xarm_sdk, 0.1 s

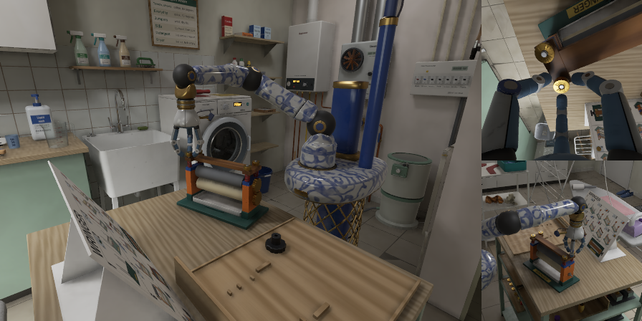R 536 -232 198, 0 0 -100, 65 76 0, 34, tips 0 -25 147, 22 12 147, -22 13 146. Base. Camera 1005 517 444, -66 -69 -30, -72 69 1
arm.set_servo_cartesian([535.9, -231.5, 198.2, -179.7, 0.1, 139.4])
arm.set_gripper_position(205)
arm.move_thumb(0.0, -25.4, 146.6)
arm.move_index(21.5, 12.3, 146.8)
arm.move_middle(-21.8, 12.7, 146.4)
base.move(0.0, 0.0, 0.0)

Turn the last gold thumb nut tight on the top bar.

arm.set_servo_cartesian([536.2, -231.9, 198.0, -179.5, -0.4, 168.4])
arm.move_index(21.4, 12.3, 146.8)
arm.move_middle(-21.9, 12.8, 146.3)
base.move(0.0, 0.2, 0.0)
